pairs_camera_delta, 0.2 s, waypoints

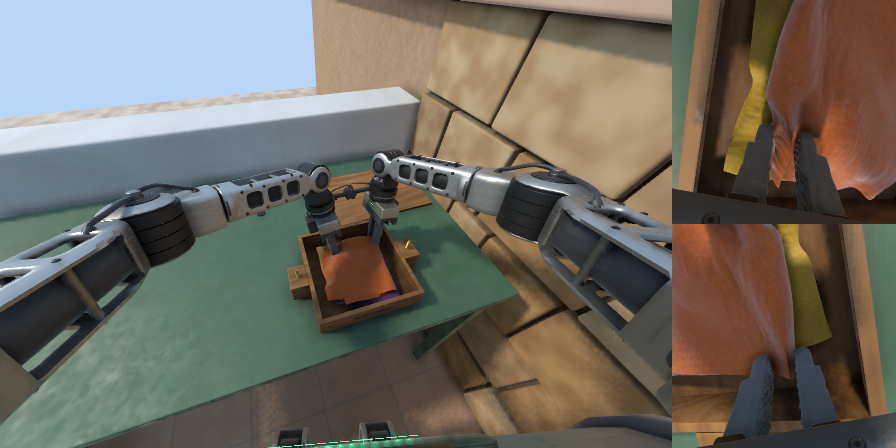R 106 36 629, -7 84 54, -28 -54 80, 18. L -8 63 605, 20 78 59, 28 53 -80, 18. Base. Head -4 48. Camera 547, 0 -67 -74

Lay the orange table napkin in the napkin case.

R: position x=+0 y=-1 z=+0 rotation rx=+0.2 ry=+0.0 rz=+0.0 | L: position x=+0 y=-1 z=+0 rotation rx=+0.2 ry=+0.0 rz=+0.0 | base forward=+0 left=+0 turn_left=+0.0 | head pan=+0.1 tilt=+0.0
